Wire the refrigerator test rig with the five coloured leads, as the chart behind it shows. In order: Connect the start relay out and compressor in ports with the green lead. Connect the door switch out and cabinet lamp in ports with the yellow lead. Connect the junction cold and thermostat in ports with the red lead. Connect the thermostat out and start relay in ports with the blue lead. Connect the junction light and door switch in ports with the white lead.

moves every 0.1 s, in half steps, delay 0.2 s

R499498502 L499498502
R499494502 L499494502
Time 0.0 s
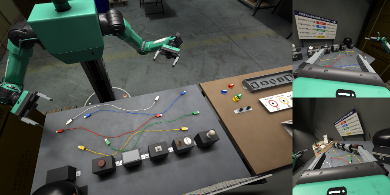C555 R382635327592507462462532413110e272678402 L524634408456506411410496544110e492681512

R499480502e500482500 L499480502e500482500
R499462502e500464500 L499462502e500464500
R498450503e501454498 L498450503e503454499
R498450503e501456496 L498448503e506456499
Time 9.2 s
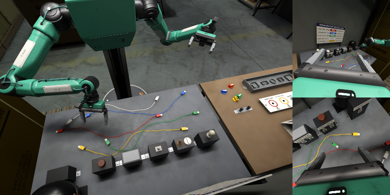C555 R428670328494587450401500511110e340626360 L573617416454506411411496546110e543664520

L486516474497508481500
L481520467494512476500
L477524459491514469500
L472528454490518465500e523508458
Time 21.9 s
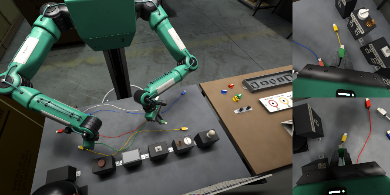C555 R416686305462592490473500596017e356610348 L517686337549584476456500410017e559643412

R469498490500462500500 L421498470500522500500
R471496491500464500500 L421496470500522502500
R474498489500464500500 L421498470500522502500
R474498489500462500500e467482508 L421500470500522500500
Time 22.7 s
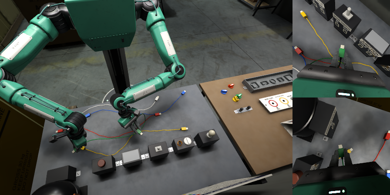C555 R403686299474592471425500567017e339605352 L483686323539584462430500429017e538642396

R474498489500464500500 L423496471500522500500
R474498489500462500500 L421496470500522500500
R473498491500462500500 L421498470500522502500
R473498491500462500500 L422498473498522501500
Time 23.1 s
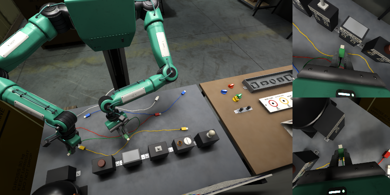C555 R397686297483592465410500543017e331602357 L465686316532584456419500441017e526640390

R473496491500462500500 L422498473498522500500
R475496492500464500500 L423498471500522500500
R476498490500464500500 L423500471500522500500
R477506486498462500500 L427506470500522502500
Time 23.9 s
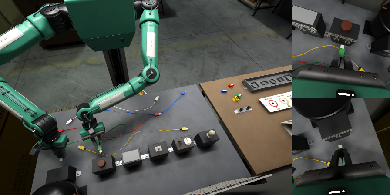C555 R387690290505592461401500488017e319599364 L433690301516584448404500470017e500635384

R502520492500488502500 L498522491
R504510499500494500500 L502510499500502502500
hold
hold
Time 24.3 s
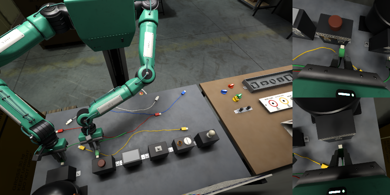C555 R386695288509592462403500477017e320601363 L432695298513583446403500477017e498636385

hold
hold
hold
R503496503 L503498503
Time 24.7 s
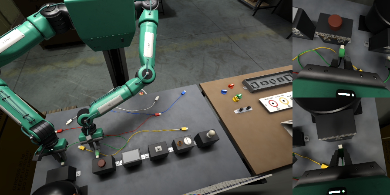C555 R386695288509592462403500477017e320601364 L432695298512584446403499477017e498636385

R505496503 L505498503
hold
hold
L501496502
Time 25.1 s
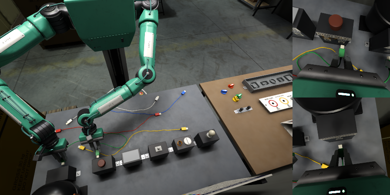C555 R387695288509592462403500477017e320601363 L432695299512584446403499477017e498636385

hold
hold
hold
hold
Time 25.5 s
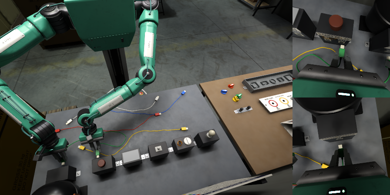C555 R387695288509592462403500477017e320601363 L432695299512584446403499477017e498636385

hold
hold
hold
hold
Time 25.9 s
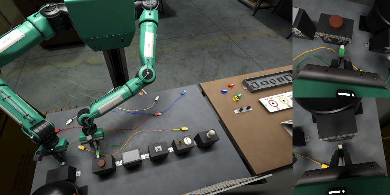C555 R387695288509592462403500477017e320601363 L432695299512584446403499477017e498636385

R502498499 L504500501
R503498495500502500500 L507502498
R504498491 L509504496500500498500
R503498486 L509504496
R503498486 L507502498
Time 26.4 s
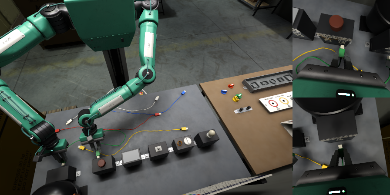C555 R387695287509592462403500478017e322601363 L433696298513584447403500477017e498636385

R505498489 L505498495
R505496489 L504498493
R505496489 L504498491
R505496487498502501500 L505496489
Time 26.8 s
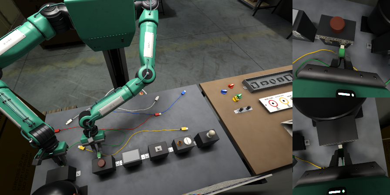C555 R388695284509592462403500478017e324602361 L434697296513584447403500477017e497635384

R504498483 L506498483
R508498477494500499500 L507498479496500499500
R508496475 L508498475
R507496473492500498500 L509498473492502500500
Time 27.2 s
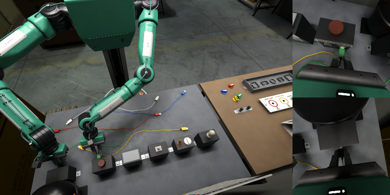C555 R388695281508592461402500479017e326602360 L434697294513584447403501476017e495634384

R506496475 L509498473
hold
hold
R503496486496500499500 L505498487496500499500
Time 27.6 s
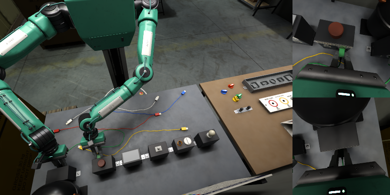C555 R388695280508592461402500478017e327603359 L435697293513583446403500477017e494634384

R503496497498500500500 L503498497500500500500
R502496500498500500500 L502498500
R501496502500500500500 L501498504
R501496502 L503498503500500500500
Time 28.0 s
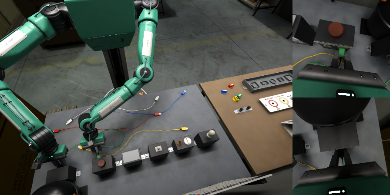C555 R388695280508592462402500478017e326603360 L435697293513584447403500477017e496634384

L503498503
hold
hold
hold
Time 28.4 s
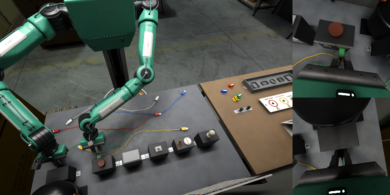C555 R388695280508592462402500478017e326602360 L435697293513584447403500477017e496634384

hold
R501496504
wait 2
R499496504500500500517 L501498504500498500517
hold
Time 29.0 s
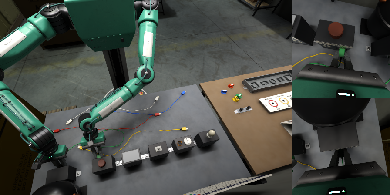C555 R388695280508592462402500478017e325602360 L435697293513584447403500478017e496634384

hold
hold
hold
hold
hold
